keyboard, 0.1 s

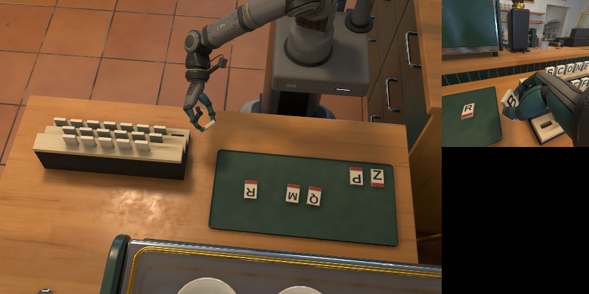R -46 1197 781, 47 68 -57, -71 -10 -70, 18, tips 12 18 104, 12 60 105, 6 38 54. Base. Camera 1334, -1 86 51, 100 1 0

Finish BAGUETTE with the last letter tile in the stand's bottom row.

> a11 f4 w5 k3 e6 l1 x15 thumb 0 1 -1
